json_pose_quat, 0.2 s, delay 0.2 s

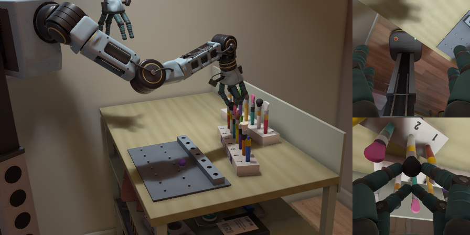R 558 -501 153, 23 -7 -97, 28 96 0, 22, tips 19 -18 130, 19 20 130, -19 7 131, -19 -6 132. L 406 -70 390, 0 0 -100, 0 -100 0, 112, tips 19 66 131, 19 -66 131, -19 -66 131, -19 66 131. Base. Camera -635 -1209 610, 72 60 -35, 62 -78 -5
{"right": {"position": [0.558, -0.501, 0.153], "rotation": [0.121, 0.141, 0.982, -0.019], "gripper": 0.022, "thumb": [0.019, -0.018, 0.130], "index": [0.019, 0.020, 0.130], "middle": [-0.019, 0.007, 0.131], "ring": [-0.019, -0.006, 0.132]}, "left": {"position": [0.406, -0.070, 0.390], "rotation": [0.001, -1.000, 0.000, 0.001], "gripper": 0.112, "thumb": [0.019, 0.066, 0.131], "index": [0.019, -0.066, 0.131], "middle": [-0.019, -0.066, 0.131], "ring": [-0.019, 0.066, 0.131]}, "base": [0.000, 0.000, 0.000]}

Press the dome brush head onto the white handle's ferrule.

{"right": {"position": [0.559, -0.502, 0.151], "gripper": 0.042, "thumb": [0.019, -0.028, 0.131], "index": [0.019, 0.029, 0.131], "middle": [-0.019, 0.025, 0.131], "ring": [-0.019, -0.025, 0.131]}, "left": {"rotation": [0.000, -1.000, 0.000, 0.001]}}
